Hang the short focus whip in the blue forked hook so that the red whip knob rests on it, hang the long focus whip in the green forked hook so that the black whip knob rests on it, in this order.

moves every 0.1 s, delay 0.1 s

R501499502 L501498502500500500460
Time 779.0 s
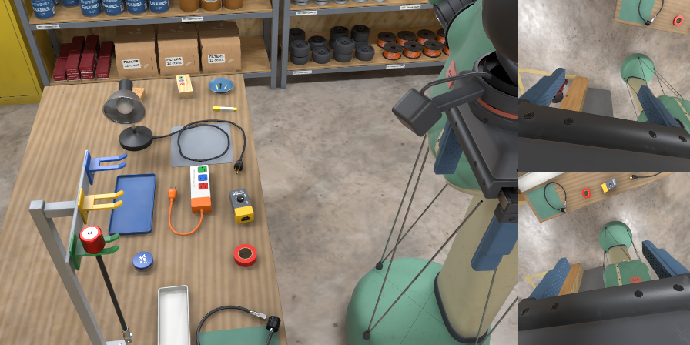C544 R523594482500600500497500600110e554561603 L551596333500600500497500600110e674572344

L494501504500500501460
L483505507500500503460
L470509511499499506500
L458512514499499508500e471497495
L452515516499499509500e467496495
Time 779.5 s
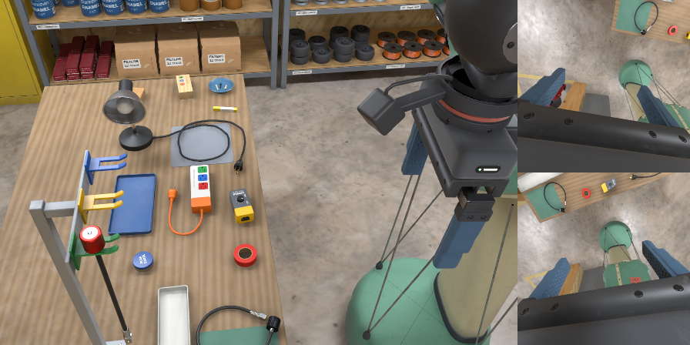C544 R523594482500600500497500600110e554561603 L538600337493600499496501600107e666571343

L449516518499499510460e465498495
L450515518500499511470e465499496
L449515518500499511500e463498497
L450514517499498510500e462497498
L450514517499498510500e461497500
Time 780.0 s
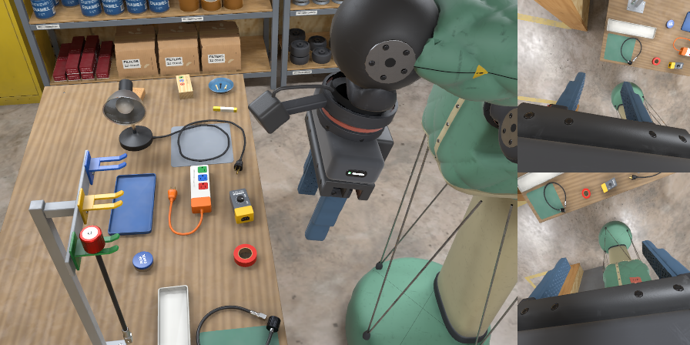C544 R522594482500600500497500600110e554561603 L510609345477597497493501600055e650569342

L449515518499499511500e460497501
L449515518500499511500e460497503
L449514517500499510500
L450514517499499510500
L449514517499499511500e455507499
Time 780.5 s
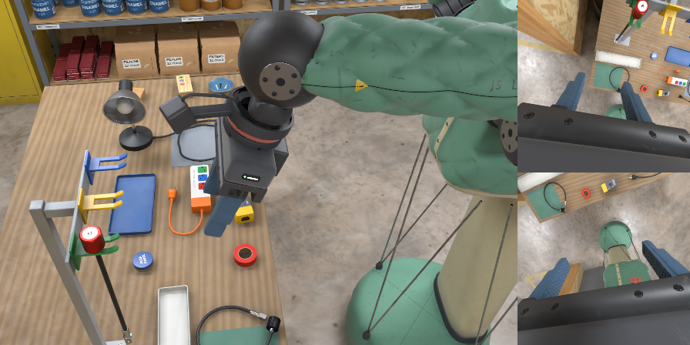C544 R522594482500600500497500600110e554561603 L482618354460592496491501600055e631566344

L450514517499499511500e454512496
L451514516499499510500
L452513516500499510500
L461510515500499509500e461512501
L473506512499499507500e469514497
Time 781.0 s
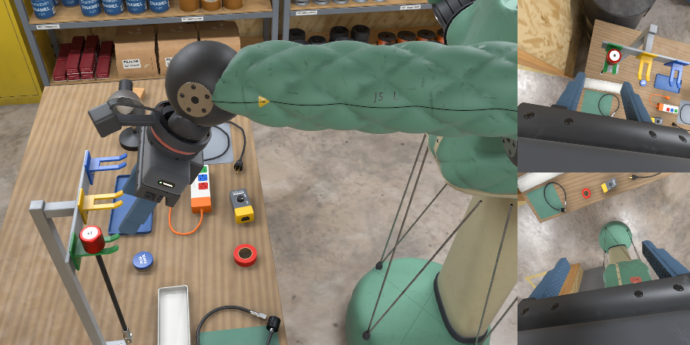C544 R522594482500600500497500600110e554561603 L456626361446584494488500599055e612570345

L485503506
R503498501 L495499503500500502500
hold
hold
hold
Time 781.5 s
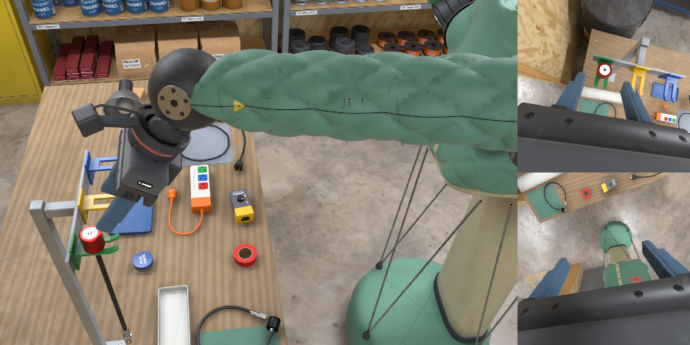C544 R523594482500600500497500600110e554561603 L452628363443582493488500599055e609572344

hold
L501498502
L502497502
L503496502
hold
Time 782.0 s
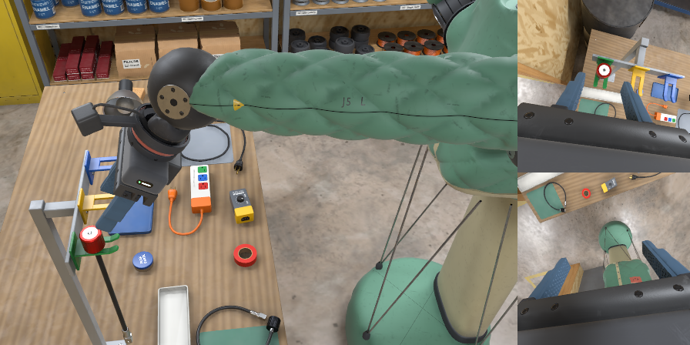C544 R522594482500600500497500600110e554561603 L452627363443582493488500599055e609571344

hold
hold
L497507502500500500493
L492517501
L488524501
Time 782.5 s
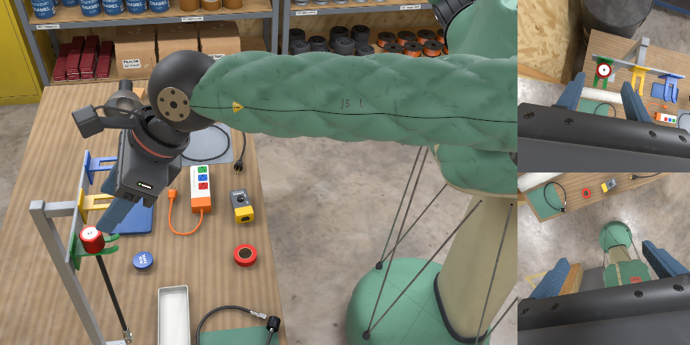C544 R523594482500600500497500600110e554561603 L450631363443582493488500599050e606572344

L487525501
L488522501
L491516500
L493512501
L494510501
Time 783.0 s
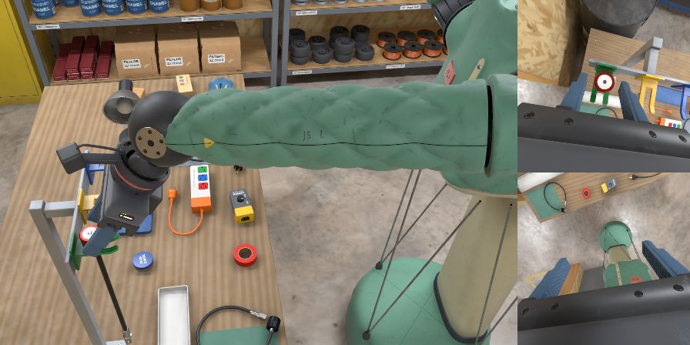C544 R522594482500600500497500600110e554561603 L443643362443582493488500599048e599575345

L497505501
L500500501
hold
L501498501499500500460
L501498502499500500460
L501498502500500500460
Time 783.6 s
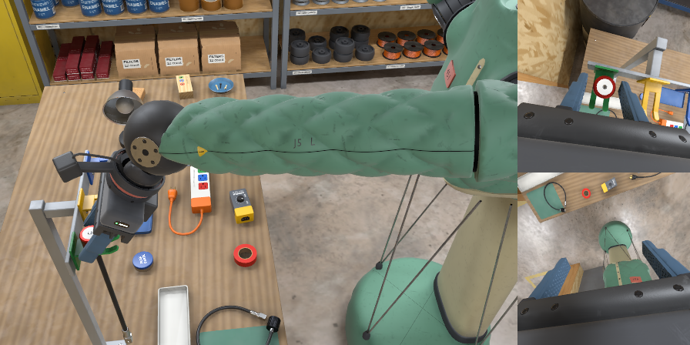C544 R523594482500600500497500600110e554561603 L442645362443582493488500599045e597576345

L502498501500500501467
L502497501
L502498501500500500500
hold
hold
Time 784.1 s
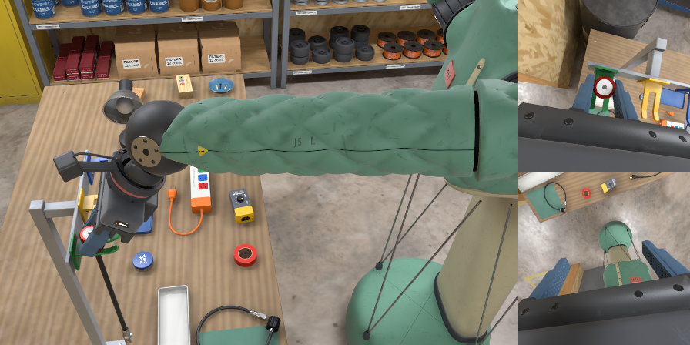C544 R522594482500600500497500600110e554561603 L442645362443582493488500599029e598576345

hold
hold
hold
hold
L502497502
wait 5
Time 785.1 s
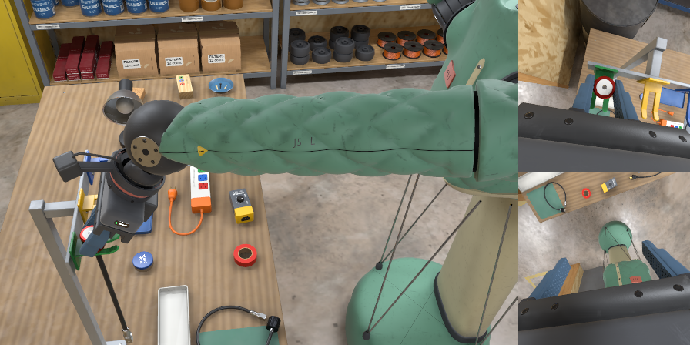C544 R522594482500600500497500600110e554561603 L442644362443582493488500599029e598576345

L505491502e494500503
L509485502e499498503
L518487503
L527493505
L536496506
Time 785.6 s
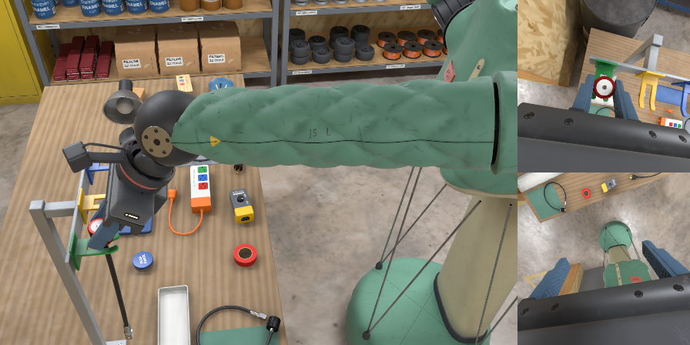C544 R522594482500600500497500600110e554561603 L448641363443582493488500599029e604574344

L539497509
L526498525e506491505
L510499543e487491511
L495500555e472498511
R499500504 L488501555e465507507
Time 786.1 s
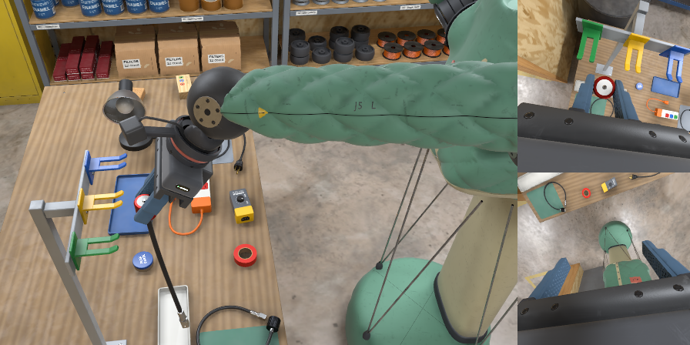C544 R523594482500600500497500600110e554561603 L458641379443582493488500599029e608570346

L487500551e464511504
L490498546e466511504
L494497538e469513503
L496497532e471510505
R503498501 L496497525e476505508
